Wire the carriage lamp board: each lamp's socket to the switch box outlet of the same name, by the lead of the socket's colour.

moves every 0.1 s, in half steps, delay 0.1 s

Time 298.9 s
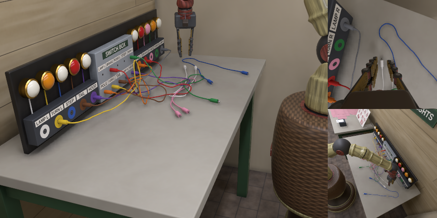C525 R521615654500599514600500500030e581501570

hold
hold
R500496496
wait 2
R502494496
hold
R500498494
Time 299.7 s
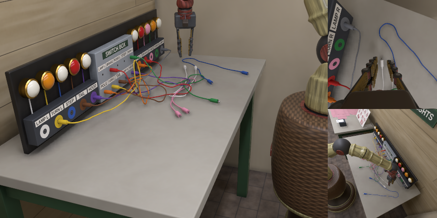C525 R521615653500599514600500501030e581501570

R501512486
R499528478
R498546470
R498556468
R499554476
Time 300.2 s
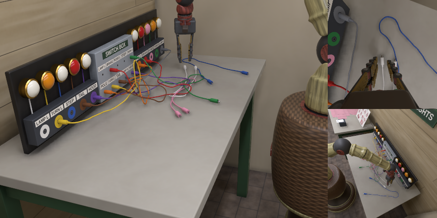C525 R520622649500599514600500501030e580501569

R501538490
R502518496
R502504498
hold
R502500498500500500477
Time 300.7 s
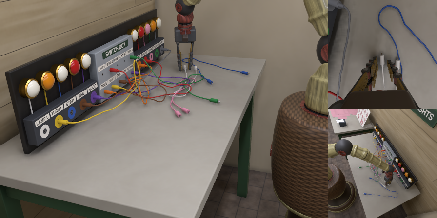C525 R520629647499599514600501501030e579504570

hold
hold
hold
hold
hold
hold
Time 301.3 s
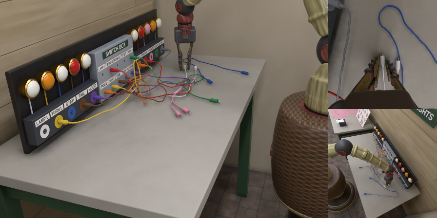C525 R520630647499599514600501501015e579504570

hold
hold
hold
hold
hold
R500480496
